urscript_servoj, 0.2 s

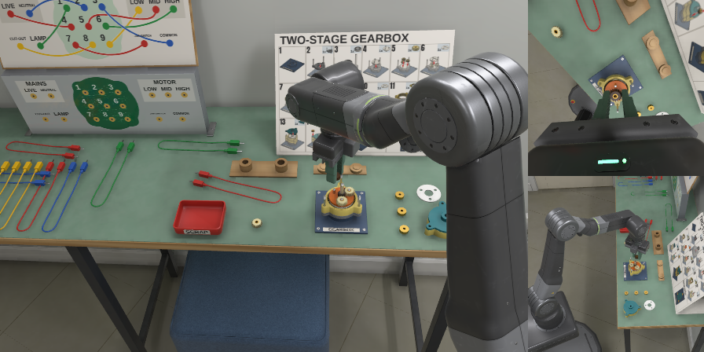R joints -13 34 78 0 68 154, 575 49 119, 0 0 -100, 62 -78 0, 21. Torso joints 405. Base. Camera -88 352 861, 68 -15 -71, -29 -95 -8
servoj([-0.2220, 0.5848, 1.3610, -0.0011, 1.1954, 2.6954])
rq_move(207)
set_torso([0.405])
set_base([0.000, 0.000, 0.0000])

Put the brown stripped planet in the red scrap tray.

servoj([-0.2469, 0.5957, 1.3428, -0.0012, 1.2040, 2.6941])
rq_move(255)
